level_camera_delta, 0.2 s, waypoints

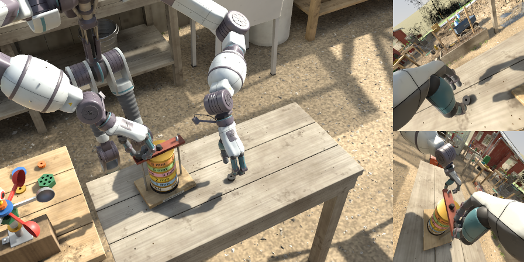R -254 1071 973, 0 100 1, 99 1 -11, 20, tips 21 39 152, 34 78 154, 8 82 154. L 69 1229 1031, 0 100 -1, -50 1 86, 50, tips 22 -23 153, 33 -94 155, 9 -93 154. Base. Camera 2088, -4 71 70, 100 5 0

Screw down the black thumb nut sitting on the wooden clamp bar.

R500502503499544501486t503528489i498487495m500483493 L498500500500500499499t500500500i500500500m500500500 B500500500
